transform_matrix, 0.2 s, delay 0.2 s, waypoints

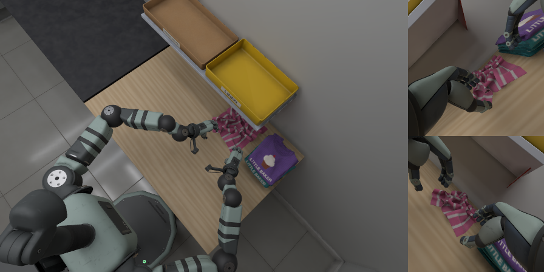R 640 -97 928, 23 27 -93, 94 20 29, 49, tips 13 9 105, 18 71 106, 3 71 105, -11 69 102. L 646 39 927, 26 -20 -94, -95 9 -29, 48, tips 12 -8 105, 17 -68 105, 3 -68 105, -10 -68 102. Base. Camera 331 -172 1963, 26 20 -95, 74 -67 6
right matrix: -0.261 0.938 0.227 0.640 0.942 0.195 0.275 -0.097 0.213 0.286 -0.934 0.928; gripper: 0.049; thumb: 0.013 0.009 0.105; index: 0.018 0.071 0.106; middle: 0.003 0.071 0.105; ring: -0.011 0.069 0.102
left matrix: -0.144 -0.953 0.265 0.646 -0.975 0.091 -0.205 0.039 0.171 -0.288 -0.942 0.927; gripper: 0.048; thumb: 0.012 -0.008 0.105; index: 0.017 -0.068 0.105; middle: 0.003 -0.068 0.105; ring: -0.010 -0.068 0.102
base: 0.000 0.000 0.000

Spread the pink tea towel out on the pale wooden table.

right matrix: -0.325 0.945 0.036 0.682 0.933 0.314 0.176 -0.085 0.155 0.091 -0.984 0.889; gripper: 0.037; thumb: 0.013 0.015 0.105; index: 0.018 0.065 0.106; middle: 0.003 0.063 0.105; ring: -0.011 0.064 0.102
left matrix: -0.143 -0.988 0.063 0.691 -0.979 0.132 -0.154 0.056 0.144 -0.084 -0.986 0.887; gripper: 0.037; thumb: 0.012 -0.013 0.105; index: 0.017 -0.063 0.105; middle: 0.003 -0.063 0.105; ring: -0.010 -0.063 0.102
